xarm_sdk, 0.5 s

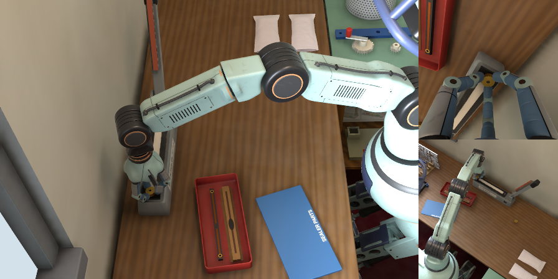R 607 199 88, 0 0 -100, 100 8 0, 18, tips 0 -17 147, 15 9 146, -15 8 146. Base. Camera 287 1017 1317, 12 -62 -77, -99 -9 -8
arm.set_servo_cartesian([607.1, 198.8, 87.6, 179.9, 0.1, 94.4])
arm.set_gripper_position(110)
arm.move_thumb(0.0, -17.1, 146.5)
arm.move_index(14.9, 8.7, 146.1)
arm.move_middle(-15.2, 8.3, 145.8)
base.move(0.0, 0.0, 0.0)

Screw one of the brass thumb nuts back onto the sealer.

arm.set_servo_cartesian([607.0, 198.9, 88.4, 180.1, -0.2, 34.9])
arm.set_gripper_position(21)
arm.move_thumb(0.0, -7.5, 142.7)
arm.move_index(5.9, 2.8, 141.1)
arm.move_middle(-6.3, 2.2, 140.9)
